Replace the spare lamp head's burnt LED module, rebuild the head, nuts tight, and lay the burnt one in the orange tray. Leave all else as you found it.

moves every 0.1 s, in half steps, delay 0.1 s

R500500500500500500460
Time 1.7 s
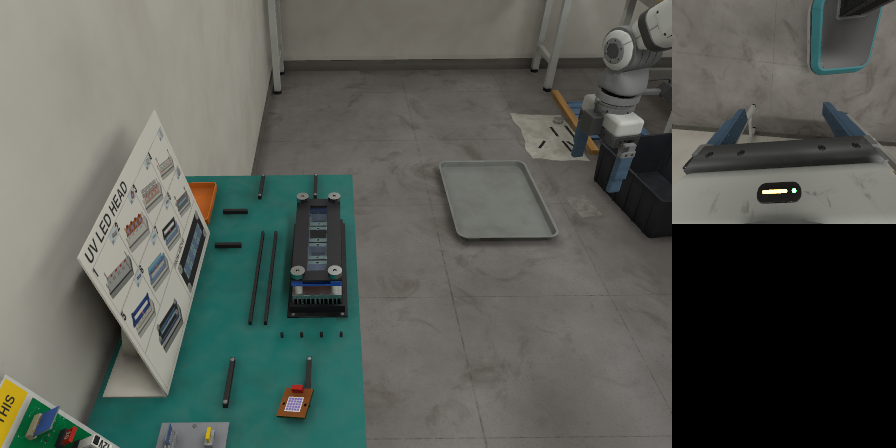C537 R616645478500600500519500402110e642527411

R495500494500504500460
R484500482500510500460
R466500461500520500460
R447498438500532500460
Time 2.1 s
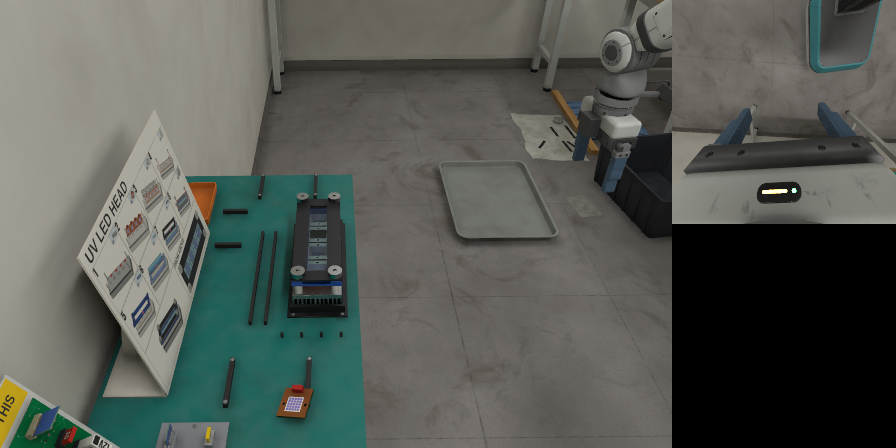C537 R615645476500600500516500401096e641527410

R433498416500546500460
R424500396500558500460
R422500385500566500500
R424498381500570500500
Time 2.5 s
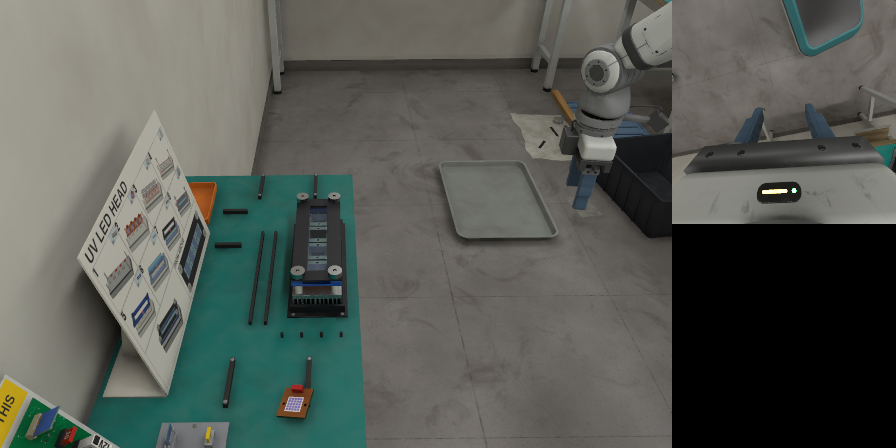C537 R600645456500600501478501402055e639524401

R430498378498572501500
R436500373498572501500
R442500371498572501500
R446500370498572501500
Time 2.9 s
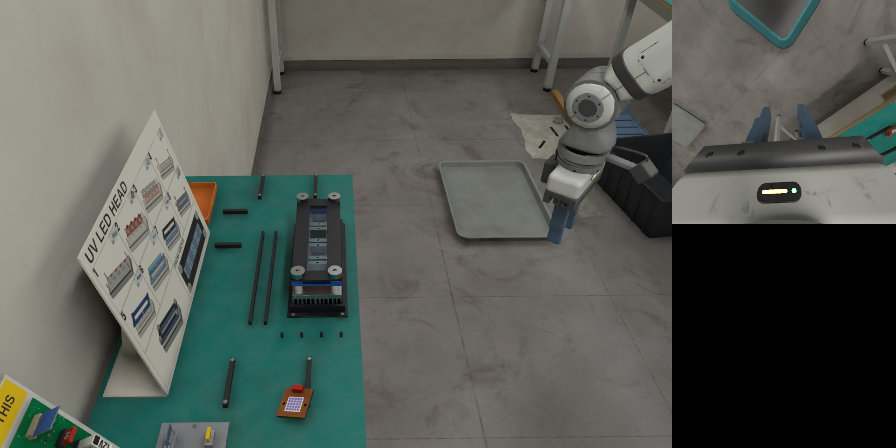C537 R586645430501600501432501426038e638522390

R452498367498572501500
R456500363498572501500
R462500361498572501500
R468500361498570501500
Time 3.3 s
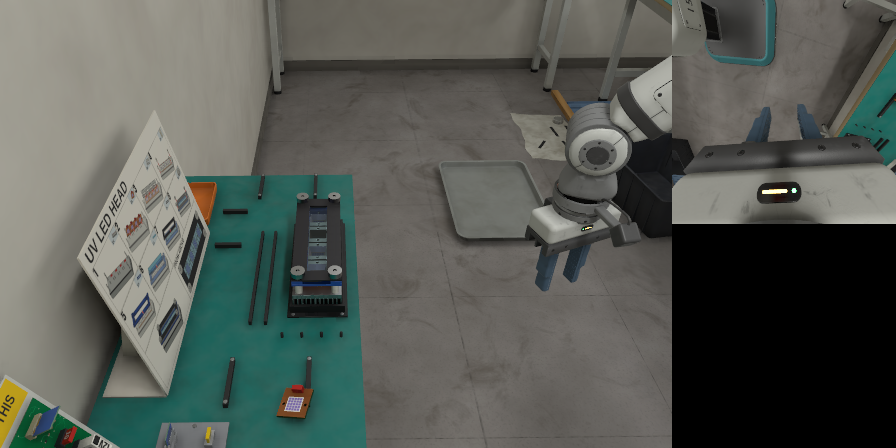C537 R576645402501600501404501470038e639521382

R474498362498570501500
R478498361498572501500
R482500357498572501500
R488500357498570501500
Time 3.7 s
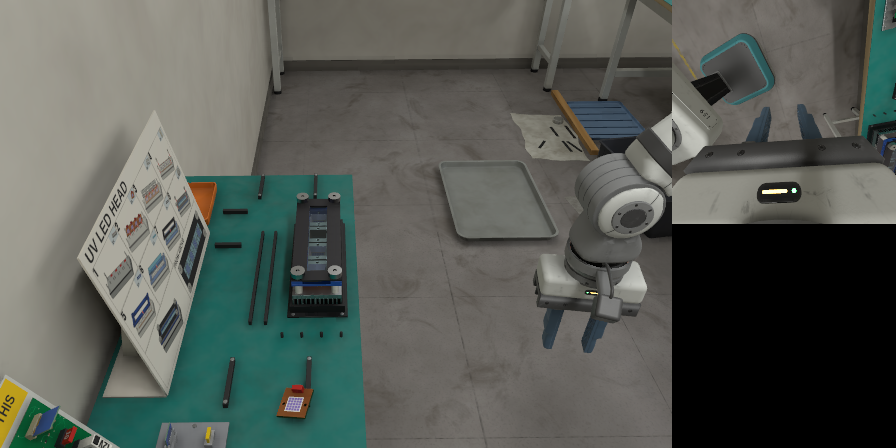C537 R572645376500600501401500515038e638521376

R492508367497562500500
R496520382497552500500
R498532409498538501500
R498534439498524501500
